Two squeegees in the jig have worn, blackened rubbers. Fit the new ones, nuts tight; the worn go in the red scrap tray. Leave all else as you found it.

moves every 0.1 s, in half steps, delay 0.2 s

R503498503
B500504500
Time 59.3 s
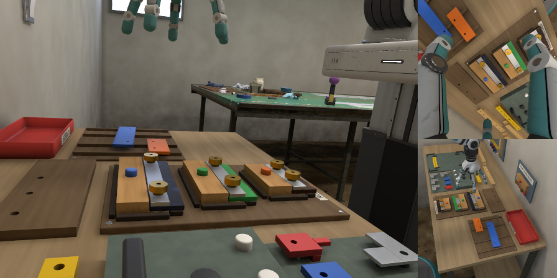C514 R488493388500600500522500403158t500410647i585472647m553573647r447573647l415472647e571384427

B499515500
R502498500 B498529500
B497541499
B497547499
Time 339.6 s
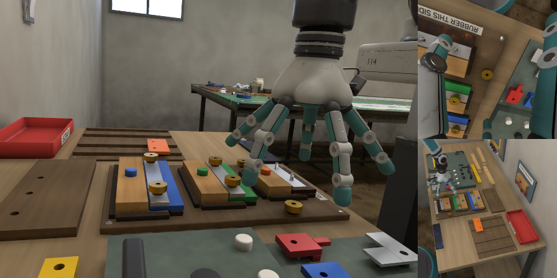C514 R536539352500600500462500407158t500410646i611464630m553573647r447572647l387463629e578389385

R501498520500520502500t500511500m494492500r506492500
R500498525499522502500t500508500m494492500r506492500
R498498527498526500500t500506500m494491499r506492499
R501500529500528500500t500504500m494492499r506492499
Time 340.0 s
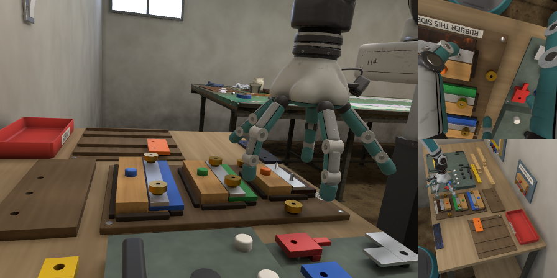C514 R535539356499600500450499413139t500425647i613463629m546563647r454563647l387463629e578388386

R500500533500532502500t500504500m494492500r506492500
R500498535499534502500t500505500m494492500r506492500
R501498537499536502500t500507500m497496500r503496500
R499500537499538502500t500508500m497496500r503496500
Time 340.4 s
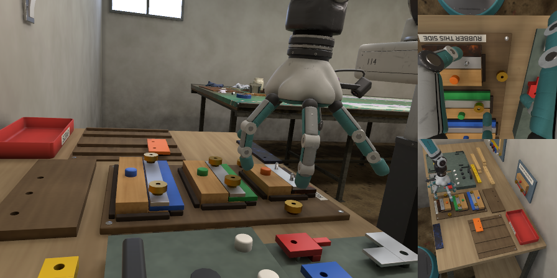C514 R535539361498600500433498425121t500429647i613463629m540555647r460554647l387463629e578387389

R499500537499538502500t500498500r501499500
R498498535499536502500t500501500i498501502m496494500r504494500l502501502
R499498531499532502500t500499500i500500499m499499500r501499500l501500500
R501500531500530500500t500505500l500500499
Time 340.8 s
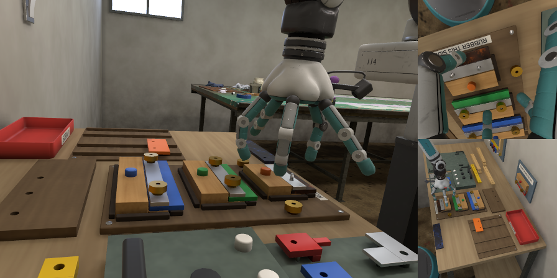C514 R535539369496600499414496450110t500433647i612464630m536549647r464550647l387463629e578386393

R500500527500526500500i501500499m500499500r501499500l499500499
R500498525498524500500t500508500i499500501m496495500r504495500l502501502
R501498522499520502500t500501500i501500500m501501500r499501500l499500500
R500498518500516502500
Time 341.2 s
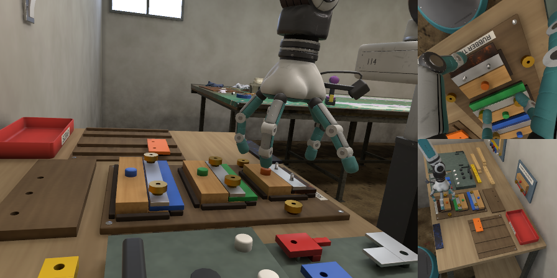C514 R534539375496600499405496469103t500439647i612464629m534547647r466547647l388464629e578385396

R500498510500510500500t500498500
hold
hold
R503514503
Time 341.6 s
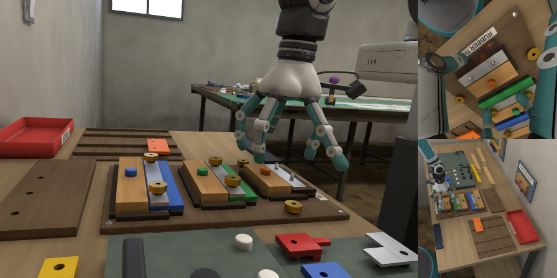C514 R534539377495600499403495476106t500439647i613464629m536549647r464549647l387463629e578385397

R503528503
R503536503
R500536502
R500532502
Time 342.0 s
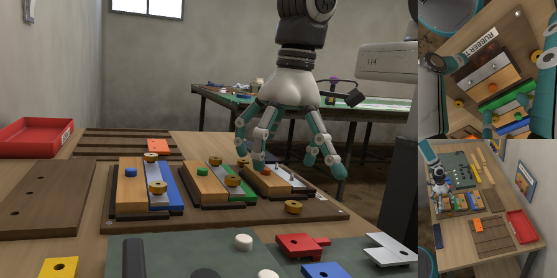C514 R534543377495600499403495476106t500439647i613464629m536549647r464549647l387463629e575387396

R503526503
R503514503
hold
hold
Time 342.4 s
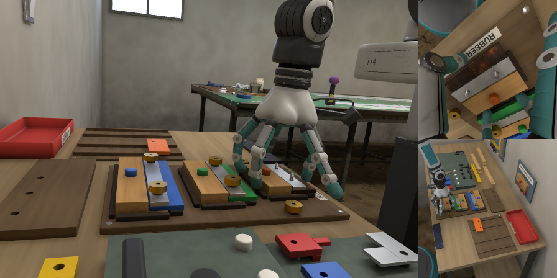C514 R535550377495600499403495476106t500439647i613464629m536549647r464549647l387463629e569391393

Rt500501500m499499500r501499500
Rt500505500m497496500r503496500
Rt500508500m495493500r505493500
Rt500511500m494491500r507491500
Rt500502500m499498500r501498500
Rt500504499i498500502m497497499r502497499l502501502
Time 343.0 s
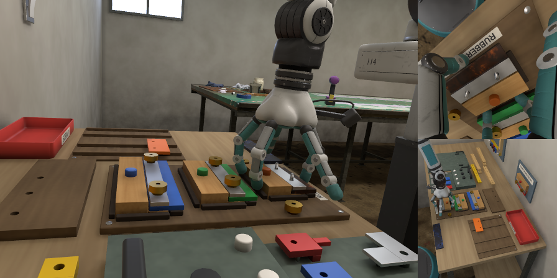C514 R534550377495600499403495476095t500444647i613464629m533545647r467545647l387463629e569392393

R502500501t500510498i495501504m495493499r504493499l505501505
Rt500513497i493502506m493490498r506490498l507502506
Ri494502505m495491499l507502506
Rt500515497i494502505m493488498r508488498l507502505
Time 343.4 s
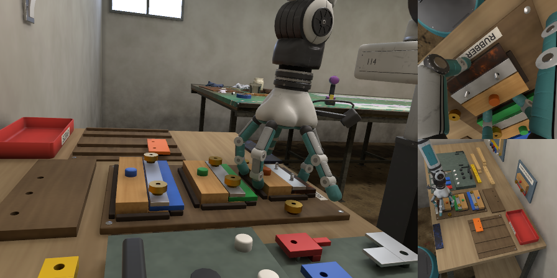C514 R534550377495600499403495476091t500447646i610464632m531544646r469544646l390464632e569392393

Ri494502505l504502503
Ri494502505r507488498l503501502
Ri494502504m494488498
Ri497501502r505489498
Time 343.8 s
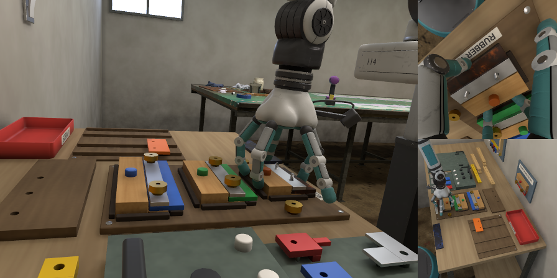C514 R534550377495600499403495476089t500447646i602467638m530543646r470543646l402468641e569392393

hold
Ri498501501m495488498r505488498
Rl497499498
Ri497501502
Ri497501502
Rr505488498
Ri499500500
Rm495487498
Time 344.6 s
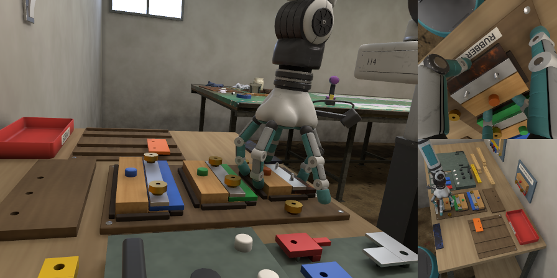C514 R534550377495600499403495476089t500447646i595469643m530543646r470543646l402468641e569392393

Ri499500500m496487498
Ri497501501r504488498
hold
Ri497501502
Ri497501501
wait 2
Rr504487498
hold
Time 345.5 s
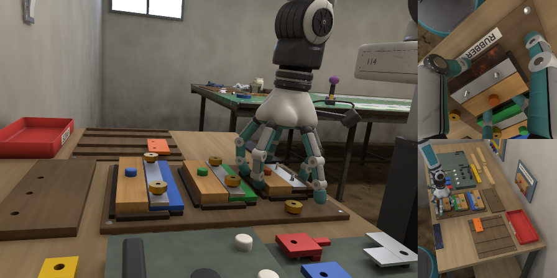C514 R534550377495600499403495476089t500447646i589471645m530542646r470542646l402468641e569392393

Rm496487498r503487498
hold
hold
Rm497487498
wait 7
Rm497487498r503488498
hold
hold
hold
hold
Rm498487498
hold
Rt500515498
R500496502r502487498
R500492502
R501484504r502488498
R503470503t500516497
R502458501
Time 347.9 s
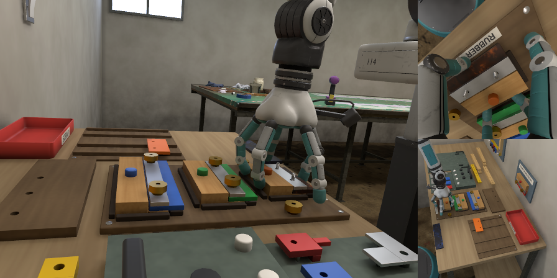C514 R534550377495600499403495476089t500446647i589471645m531541646r470541646l402468641e570391393

R502450501
R500452502
R500470502
R500488502r501489498
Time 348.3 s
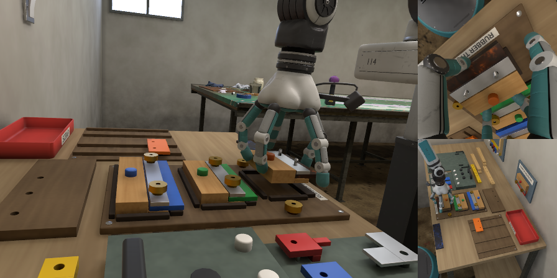C514 R535541377495600499403495476089t500445647i589471645m531541646r470541646l402468641e578385397

hold
hold
hold
R503498503m498488498
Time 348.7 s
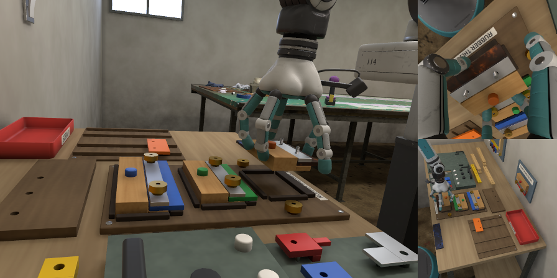C514 R534538377495600499403495476089t500445647i589471645m531541646r469541646l402468641e578385397

hold
hold
hold
hold
hold
Rr501488498
hold
Rm499488498
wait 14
R491496525
R479496548r501489498
R468496571
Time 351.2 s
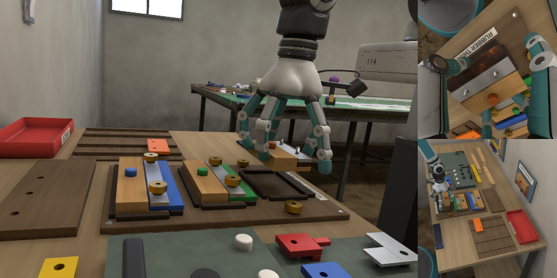C514 R534538379495600499403495476089t500445647i589471645m531541646r469540646l402468641e578385398

R461498585
R457498597r500488498
R456496599
R454496601
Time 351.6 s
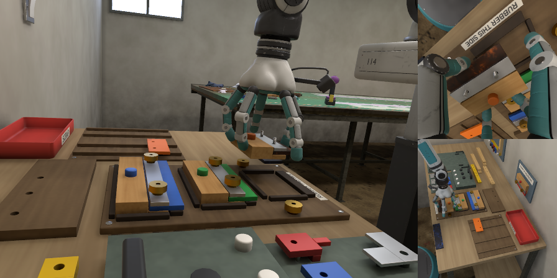C514 R526538396495600499403495476089t500445647i589471645m531541646r469540646l402468641e574385407

R454496601
R454496601m500488498r501489498
R455498597
R463502585
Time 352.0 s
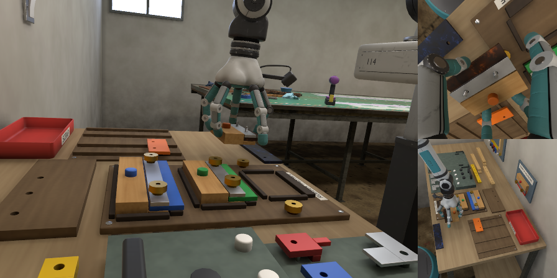C514 R515538418495600498403495476089t500445647i589471645m531541646r469540646l402468641e570387418

R469506569
R480518546
R490530525
R496542511
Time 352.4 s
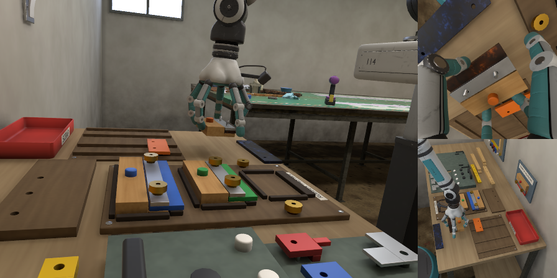C514 R509540432495600499403495476089t500445647i589471645m531540646r469540646l402468641e566390424

R501546504r500489498
R502538500
R502526500
R502516500
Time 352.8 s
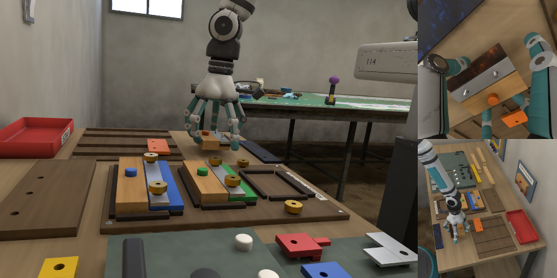C514 R508550434496600499403495476089t500445647i589471645m531540646r469540646l402468641e558398427

R502512501t500512498m498492499r501492499l499500499
Rt500504500m500497500r500497500l499500500
R502500500t500499500m501500500r499500500
Rm501500500r499500500
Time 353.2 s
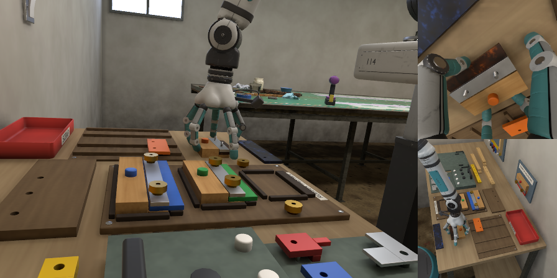C514 R508553434495600499403495476089t500445647i589471645m531541647r469541646l403469642e556399427

Rm501501500r499501500
Rt500500499m501501500r499501500l501500501
Rt500498500i502499499m503503500r497503500l500500501
Rt500494500i509497495m506507500r494507500l495498496
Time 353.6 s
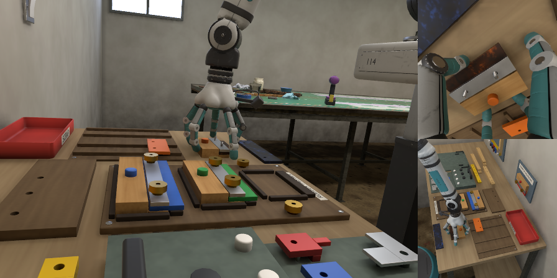C514 R508553434495600499403495476093t500443647i589471645m532542647r468542646l401468641e556400427

Rt500490500i513496493m507509500r494509500l493497495
Rt500494500i517495490m504507500l489496491
Rt500499500i514496490
Ri510497492r500502500l493498494
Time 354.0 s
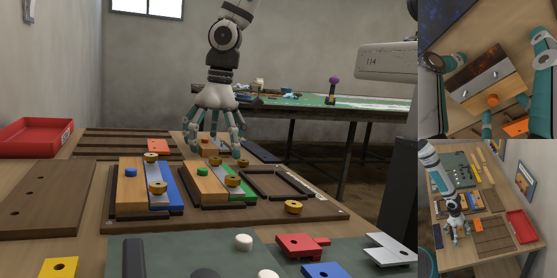C514 R508553434495600499403495476112t500434647i601467638m538550647r463550647l397466638e556400427

Ri506498494
Rl496499497
hold
Ri502499499
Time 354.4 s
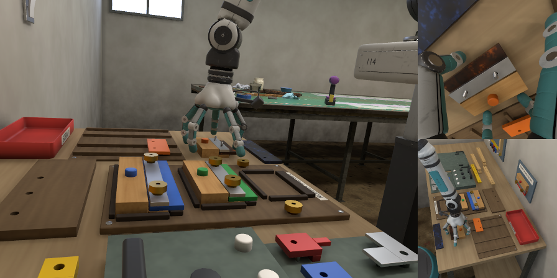C514 R508553434495600499403495476112t500436647i611464630m538551647r463552647l393465634e556400427

Rl496499496
hold
hold
hold
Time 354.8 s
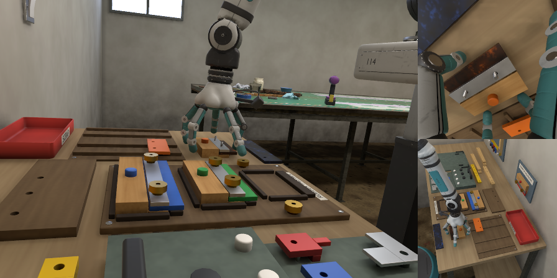C514 R508553434495600499403495476112t500436647i613463629m538551647r463552647l388464630e556400427

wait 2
R502486500
R502474500
R502464500
R502458500
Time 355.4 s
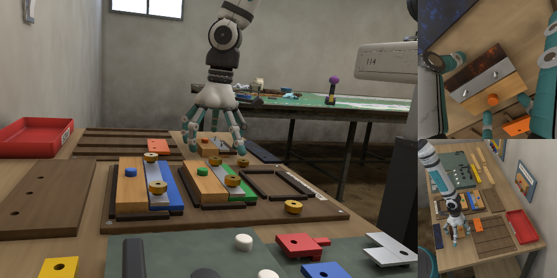C514 R508551434495600499403495476112t500436647i613463629m538551647r463552647l387464629e558398427

R500448500
R502444501
R502464501
R502488501
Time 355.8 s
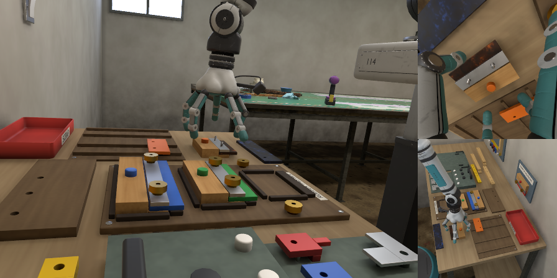C514 R508543434495600499403495476112t500436647i613463629m538551647r463552647l387464629e563393426

hold
hold
hold
Rt500496501i496501504m502504501r497503501l504501504
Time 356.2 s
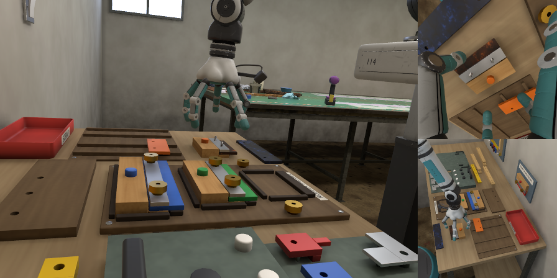C514 R508539434495600499403495476112t500436647i613463629m538551647r463552647l387464629e566391425

Rt500487502i488504510m507510502r493510502l512504510
Rt500481502i479507515m512517501r488516501l521507515
Rt500479499i477508514m512517499r488517499l523507514
Rt500485498i483506509l517505509
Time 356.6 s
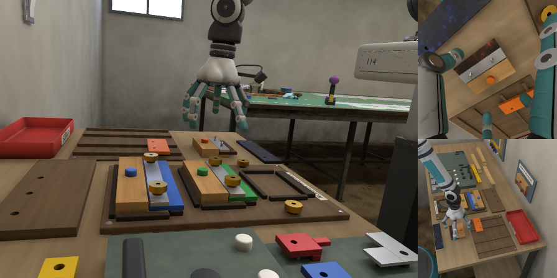C514 R508539434495600499403495476129t500427648i606465635m542558648r458558648l394466635e566391425

Ri491503504l509503504
Rt500498499m502502499
Rt500501500r499501500
Rt500503500i498501500m499499500r501499500l502501500
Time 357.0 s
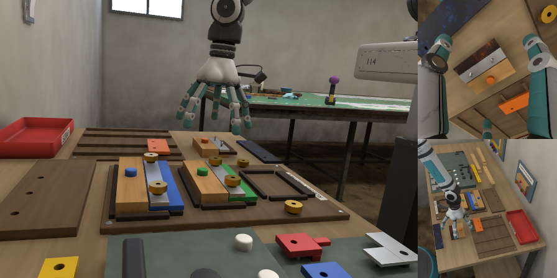C514 R508539434495600499403495476158t500409647i587472646m552572647r448572647l413472646e566391425

R502500500t500506500i494502500m497496500r503496500l505502500
R500502500500500498500t500508500i492502500m495493500r505493500l508503500
R500504500t500510500i491503500m494492500r506492500l510503500
R500506502500500498500t500509500i490503500m494492500r506491500l510503500
R502506501t500507500i490503500m494492500r506492500l510503500
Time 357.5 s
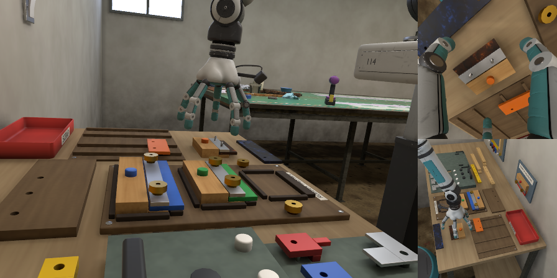C514 R508539434496600499403496476150t500417647i579474647m548567647r452567647l421475647e565392425

R502506501501500498500t500506500i496501500m498497500r502497500l504501500
R502506500t500505500i496501500m498497500r502497500l504501500
R500506500500500498500t500497500i496501500m498497500r502497500l504501500
R502506500500500498500t500500501i489504501m494491501r506491501l511503501
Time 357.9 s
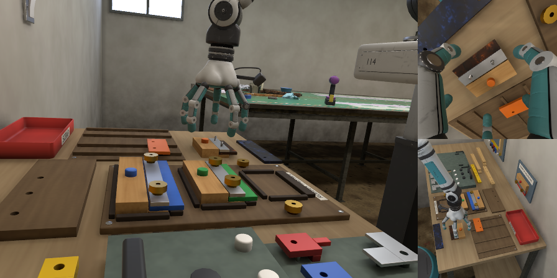C514 R508541434498600499403497476131t500426647i570477647m543559647r457559647l430478647e564392426

R502506501t500499500i499500500m499499500r500499500l501500500
R502504500501500498500t500504499r499501499
R502504500
hold
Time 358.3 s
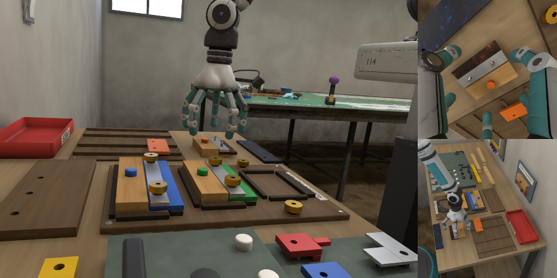C514 R508542434499600499403499476122t500426648i563479647m539554647r461554648l437479647e562394426

hold
hold
R503512503
R505526505
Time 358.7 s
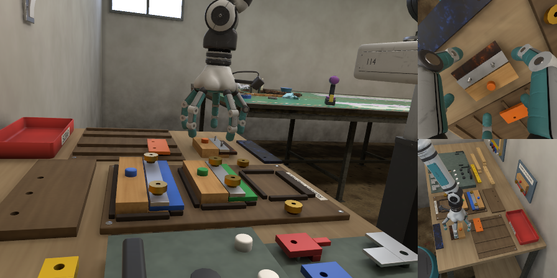C514 R508543434500600500403500476125t500429646i567478647m541557647r458557646l433478647e562394425

R505534505
R503536503
R502532501
R502524501
